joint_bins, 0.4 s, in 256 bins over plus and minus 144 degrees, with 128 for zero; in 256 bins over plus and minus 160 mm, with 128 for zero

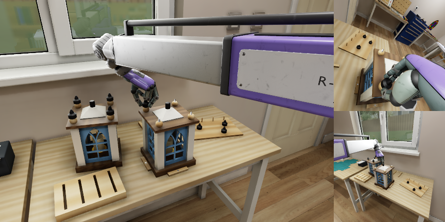R joints -22 86 323 -28 -111 135, 770 186 229, 5 -3 -100, -44 -90 0, 20, tips 14 29 122, 24 65 123, 6 64 122, -8 28 64, -18 31 56. Torso joints 708. Base. Camera 84 392 550, 82 -35 -44, -39 -92 1

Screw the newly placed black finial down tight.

127 128 98 123 137 115 77 128 124 128 128 133 128 128 133 128 129 129 128 128 128 129 128 128 128 128
